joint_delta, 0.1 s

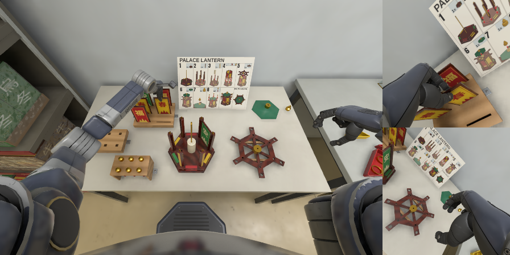R joints 94 48 -44 110 72 -104 -24, 347 -431 333, 0 1 -100, 97 26 1, 52, tips 15 13 124, 24 80 125, 7 80 125, -10 41 66, -21 39 59. L joints 26 56 -66 62 30 -59 33, 664 160 159, 0 1 -100, -100 1 0, 0, tips 15 -39 125, 17 -54 126, 6 -44 74, -10 -40 66, -21 -39 60. Torso joints 681. Base. Head 0 57. Camera 103 -1 749, 54 0 -84, 0 -100 0

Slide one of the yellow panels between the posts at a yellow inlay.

R500500500500500500500501t500500500i500500500r500500500l499500499 L501504503506503492499500t501493497i501507496m500500497r500500497l501500497 E501499
